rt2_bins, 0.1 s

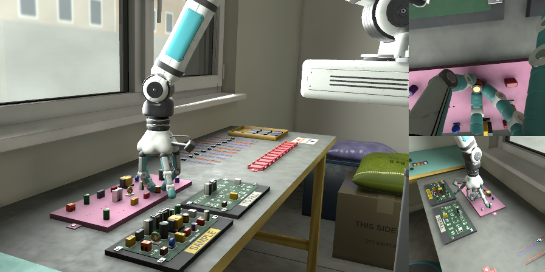R 504 309 19, 0 0 -100, 68 73 0, 15, tips 0 -15 146, 111 -36 131, 9 12 147, -10 13 147, -111 -36 131. Camera -272 999 348, 66 -73 -18, -74 -67 3

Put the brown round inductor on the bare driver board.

0 128 128 128 128 128 128 245 128 130 128 128 128 128 127 127 128 129 127 128 128 128 128
